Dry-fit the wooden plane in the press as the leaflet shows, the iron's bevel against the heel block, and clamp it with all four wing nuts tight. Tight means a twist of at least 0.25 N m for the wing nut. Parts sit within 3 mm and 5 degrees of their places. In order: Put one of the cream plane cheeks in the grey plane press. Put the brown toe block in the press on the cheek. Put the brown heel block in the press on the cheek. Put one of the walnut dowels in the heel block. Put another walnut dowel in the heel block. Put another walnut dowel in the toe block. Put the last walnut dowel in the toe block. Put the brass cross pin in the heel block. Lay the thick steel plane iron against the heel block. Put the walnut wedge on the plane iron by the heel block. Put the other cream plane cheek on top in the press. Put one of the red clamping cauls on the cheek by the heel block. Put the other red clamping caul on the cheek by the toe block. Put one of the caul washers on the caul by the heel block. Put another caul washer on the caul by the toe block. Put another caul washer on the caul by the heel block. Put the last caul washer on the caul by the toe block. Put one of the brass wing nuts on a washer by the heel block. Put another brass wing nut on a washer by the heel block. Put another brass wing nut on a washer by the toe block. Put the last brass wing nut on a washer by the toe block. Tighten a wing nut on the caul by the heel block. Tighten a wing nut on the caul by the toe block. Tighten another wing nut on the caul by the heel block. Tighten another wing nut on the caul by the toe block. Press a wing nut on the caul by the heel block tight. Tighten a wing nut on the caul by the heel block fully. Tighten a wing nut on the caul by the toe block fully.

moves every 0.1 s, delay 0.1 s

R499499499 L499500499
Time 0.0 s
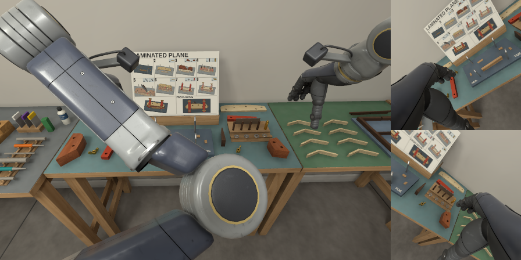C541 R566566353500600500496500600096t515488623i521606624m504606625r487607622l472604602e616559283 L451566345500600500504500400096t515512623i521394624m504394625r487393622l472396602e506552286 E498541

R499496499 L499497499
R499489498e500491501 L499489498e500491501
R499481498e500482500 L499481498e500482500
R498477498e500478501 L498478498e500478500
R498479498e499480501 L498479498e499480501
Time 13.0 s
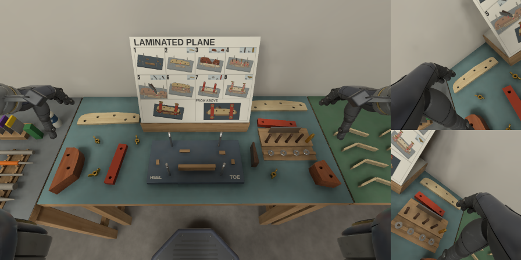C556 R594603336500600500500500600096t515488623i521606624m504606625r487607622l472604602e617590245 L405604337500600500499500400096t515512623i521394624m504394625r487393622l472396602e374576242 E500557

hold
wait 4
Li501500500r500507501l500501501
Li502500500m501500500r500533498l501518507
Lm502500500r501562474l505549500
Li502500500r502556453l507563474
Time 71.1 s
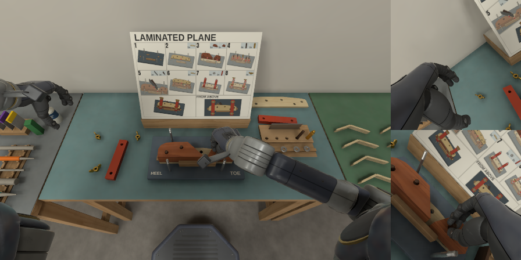C557 R517640326498600504474496597004t516538625i524556625m507558625r490542556l478541552e598608272 L405603337500600500500500400067t515494625i524412625m507412626r490459566l478461560e379587246 E500557

R498491507498500499500m500506500r500499504l501498503
R495497513496500497500m500503500l501497503
R496503510r500499506l501498503
R499507503i499500500l500499503
R501508499r500499505l500500502e502499498
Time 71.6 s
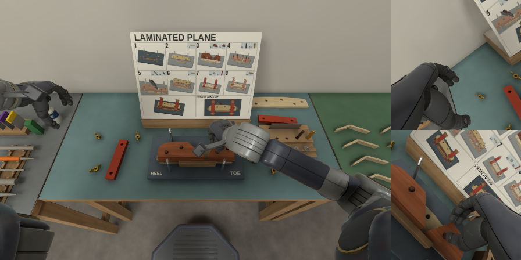C557 R516637330500600500474500597019t515530625i524564625m507564625r490541561l479539555e595608279 L405604337500600500500500400067t515494625i524412625m507412626r490459566l478461560e379587245 E500557

R502507498r500500502l500500502
R501504498r500500502
Rt499500500l500500502
hold
R501502500
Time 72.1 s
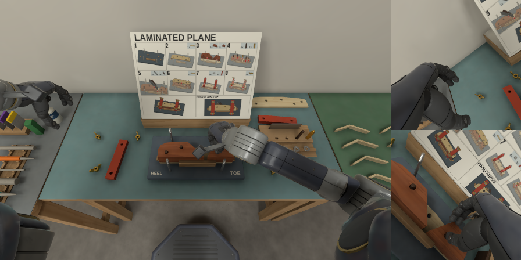C557 R516640330500600500474500597019t515530625i523563625m507564625r490540566l479538558e595608278 L405603337500600500500500400067t515494625i524412625m507412626r490459566l478461560e379587246 E500557

hold
hold
R503493500
R507484500500501500500
R518481503
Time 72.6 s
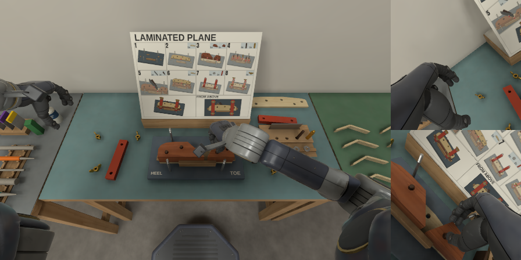C557 R517638331500600500474500597019t515530625i523563625m507564625r490540566l478538559e595608279 L405604337500600500500500400067t515494625i524412625m507412626r490459566l478461560e379587246 E500557

R530484505501502500500
R541488507501504501500
R548492509500505501500e526486472
R552496510500505500500e525485470
R552498511501505500500e521487468
